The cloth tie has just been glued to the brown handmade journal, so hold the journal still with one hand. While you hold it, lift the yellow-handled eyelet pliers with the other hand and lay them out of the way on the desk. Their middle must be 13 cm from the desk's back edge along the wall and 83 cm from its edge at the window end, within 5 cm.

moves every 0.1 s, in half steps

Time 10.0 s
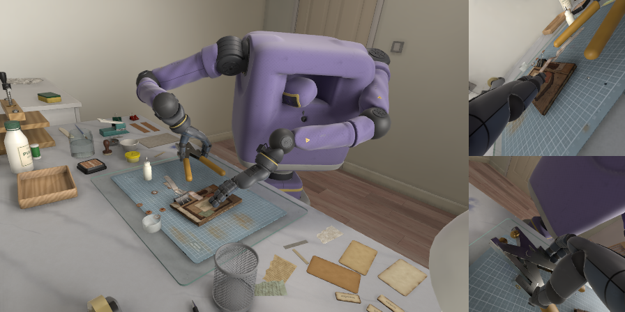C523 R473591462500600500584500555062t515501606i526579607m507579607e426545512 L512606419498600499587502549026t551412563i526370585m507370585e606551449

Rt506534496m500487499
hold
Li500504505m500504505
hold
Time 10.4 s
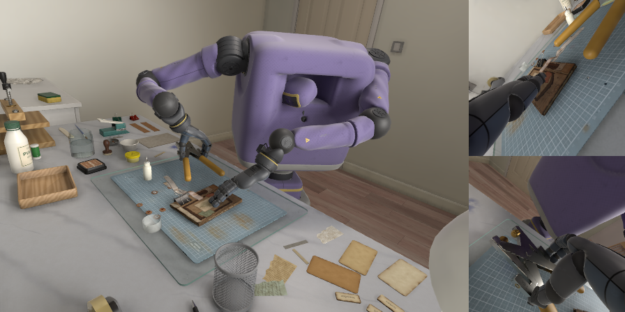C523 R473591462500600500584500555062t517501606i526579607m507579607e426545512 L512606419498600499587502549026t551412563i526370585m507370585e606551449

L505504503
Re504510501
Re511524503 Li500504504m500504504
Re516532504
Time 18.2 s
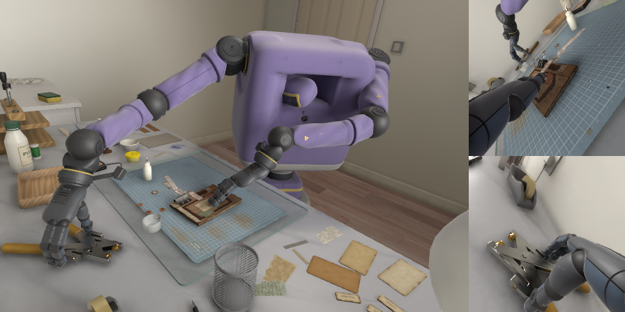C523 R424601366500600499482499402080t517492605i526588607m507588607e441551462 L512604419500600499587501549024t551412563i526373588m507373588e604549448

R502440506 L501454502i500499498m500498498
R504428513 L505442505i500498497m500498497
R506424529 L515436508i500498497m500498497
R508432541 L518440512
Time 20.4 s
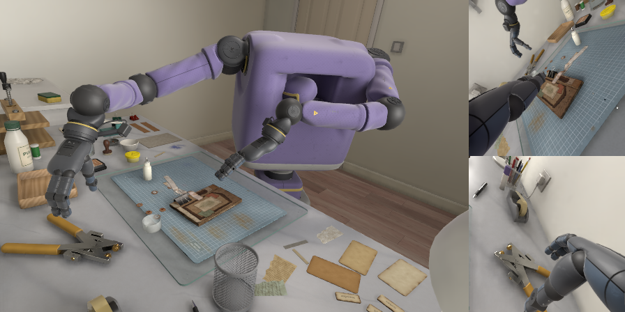C523 R425580374500600500483499402080t517492605i526588607m507588607e431543472 L515586421500600500587500549026t551412563i526370585m507370585e610541444

done
